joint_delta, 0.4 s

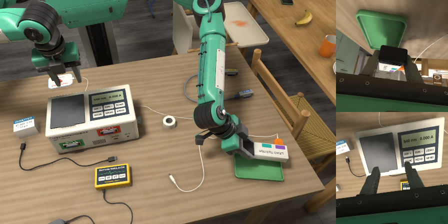R joints 100 34 -85 98 -73 101 -108, 560 -131 266, -12 3 -99, 9 100 2, 50. L joints 89 18 -113 46 60 -76 101, 857 351 73, 32 61 -72, -89 46 0, 48. Torso joints 592. Base. Camera 1183 -34 817, -59 20 -79, 33 94 -1

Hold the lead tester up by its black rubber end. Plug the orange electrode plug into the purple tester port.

R501502501505501500503500 L503505499511498497506490 B520497490
